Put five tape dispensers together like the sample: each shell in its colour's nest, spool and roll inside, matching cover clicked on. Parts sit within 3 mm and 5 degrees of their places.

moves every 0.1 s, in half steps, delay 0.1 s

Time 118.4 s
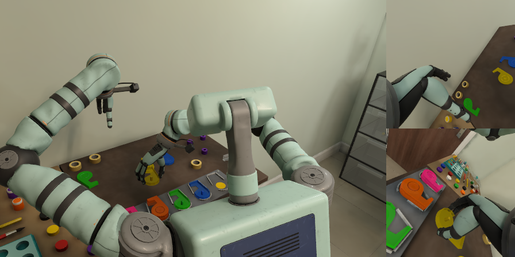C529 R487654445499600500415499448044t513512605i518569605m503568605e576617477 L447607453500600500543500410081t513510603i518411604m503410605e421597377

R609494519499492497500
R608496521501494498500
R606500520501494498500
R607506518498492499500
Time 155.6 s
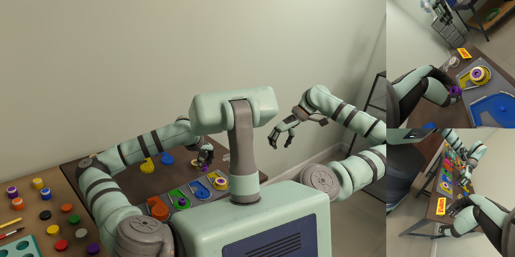C529 R592640480500600500402500481030t512518605i518561605m503560606e660611432 L524653456500600501433501426017t513475604i517446605m503446605e441632413

L496510429497518501500
L496516450497512501500
L499516468498508499500
L499512483
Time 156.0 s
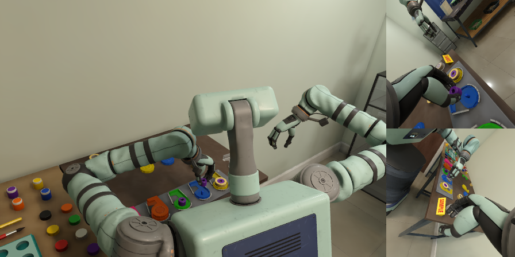C529 R592640480500600500402500481030t512518605i518561605m503560606e660611432 L523656444500600501425500434016t513475604i517446605m503446605e438634410

L500506493
L499502497
hold
hold
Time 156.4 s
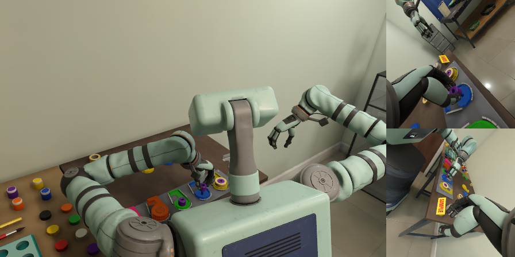C529 R592640480500600500402500481030t512518605i518561605m503560606e660611432 L523658442500600500424500435016t513475604i517446605m503446605e437636409

hold
L499502497
L501506498
L501508498t500487496
L498510499
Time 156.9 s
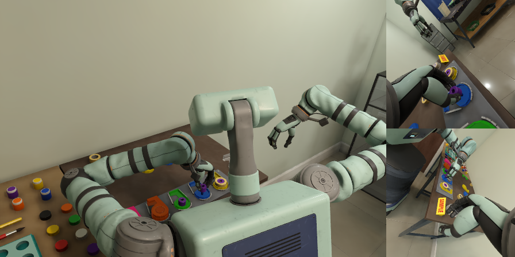C529 R592640480500600500402500481030t512518605i518561605m503560606e660611432 L523659442500600500424500435016t513475604i517446605m503446605e437637409

L499510497
L499506497t500490497i500506498m500504498
L499504497t500497499i500502499m500501499
L499504497t500501500i500499500m500499500
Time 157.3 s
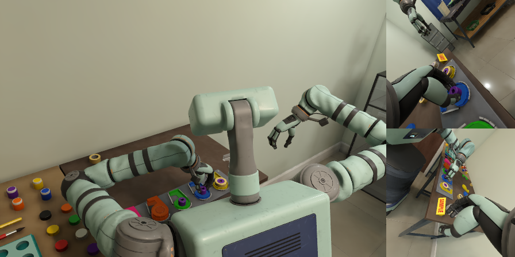C529 R592640480500600500402500481030t512518605i518561605m503560606e660611432 L523662442500600500424500435017t513475604i518446605m503446605e437639409

L499500497t500501500i500499500m500499500
L498496499t500502500i500498500m500498500
L498494499t500502500i500498500m500497500
L499494497t501503500i500496500m500496500
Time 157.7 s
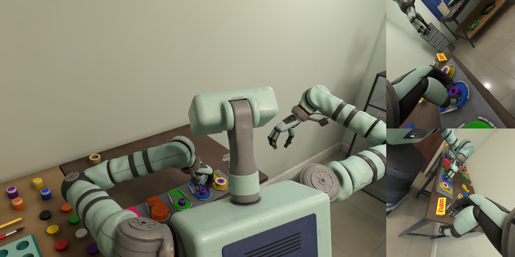C529 R592640480500600500402500481030t512518605i518561605m503560606e660611432 L523662442500600500424500435021t513477604i518444605m503444605e437639409

L499494497i500497500m500496500
Lt500503500
Li500498500
hold
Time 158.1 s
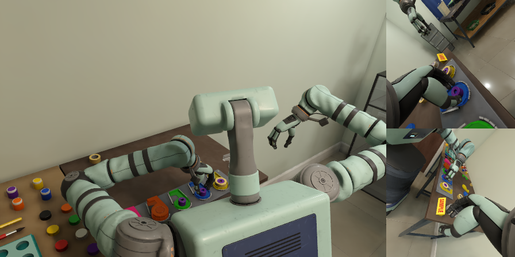C529 R592640480500600500402500481030t512518605i518561605m503560606e660611432 L523662442500600500424500435028t513481604i518441605m503440605e437639409

L499496497t500504500i500496500m500497500
L499488497t500509501i500491501m500492501
L498478496t500510500i500490500m500490500
L490468501500498500500i500493500e497484501
L479464508500496500500t500504500e492482495
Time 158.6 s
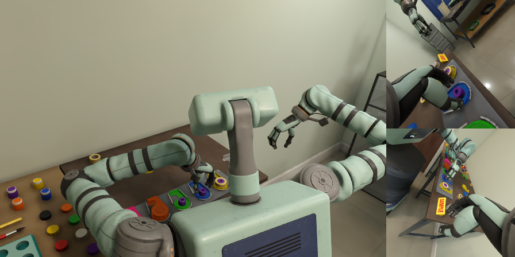C529 R592640480500600500402500481030t512518605i518561605m503560606e660611432 L523660442500600500424500435043t513488605i518432605m503433605e437637409

L457472515500494500500e478488482
L438480523500490500500e468496468
L422488529500488500500e464504460
L412492534500486500500e462506455
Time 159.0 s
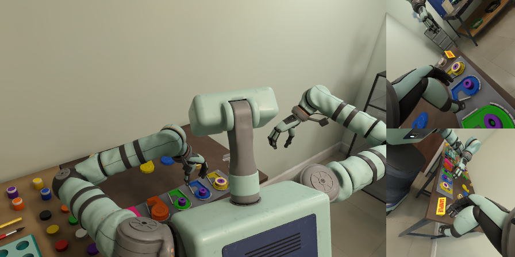C529 R592640480500600500402500481030t512518605i518561605m503560606e660611432 L512654447500600500428500431050t513492604i518430605m503429605e430634403

L409494535500486500500e467508455
L409496535502486501500e472508459
L409498535501486503500e476506463
L408498537499486502500e482506469
